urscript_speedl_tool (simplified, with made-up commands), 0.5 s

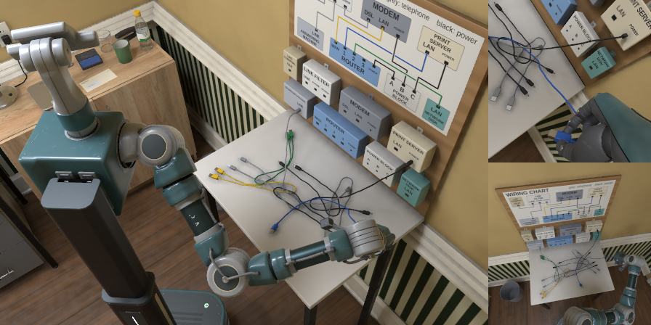R 252 1086 581, 3 99 -13, 53 9 85, 3, tips 19 35 124, 16 60 126, 7 45 63, -10 43 56, -22 42 51. Base. Camera 1248, -6 76 65, 100 8 0

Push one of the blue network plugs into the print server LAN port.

speedl(in_tool([-0.021, 0.020, -0.028, -0.11, -0.01, 0.34]), a=5)
rq_move(255)
set_thumb([0.000, 0.000, 0.000])
set_index([0.000, 0.000, 0.000])
set_middle([0.000, 0.000, 0.000])
set_ring([0.000, 0.000, 0.000])
set_little([0.000, 0.000, 0.000])
set_base([0.000, 0.000, 0.000])
